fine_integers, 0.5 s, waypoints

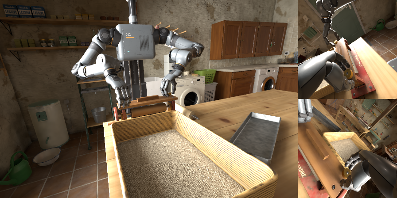R 510 -212 973, 0 -2 -100, 94 35 -1, 43, tips 17 17 124, 26 76 125, 6 77 125, -15 77 121. L 459 68 972, -1 1 -100, -14 99 1, 43, tips 17 -17 123, 26 -76 125, 6 -77 125, -15 -77 121. Base. Camera 1149 -296 1163, -91 31 -28, 34 94 -6
50979,-21189,97254,17931,25710,-260,4266,1702,1720,12361,2618,7595,12476,560,7678,12465,-1527,7703,12122,45946,6767,97209,2138,-31238,-139,4263,1666,-1733,12330,2621,-7636,12486,560,-7656,12458,-1526,-7683,12114,0,0,0

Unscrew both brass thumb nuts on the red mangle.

50988,-21230,97250,17937,25708,-244,4244,1716,1754,12365,2655,7689,12490,560,7671,12469,-1553,7681,12119,45939,6605,97095,362,-31287,40,4307,1632,-1702,12352,2633,-7654,12488,560,-7705,12464,-1569,-7661,12112,-12,0,-6
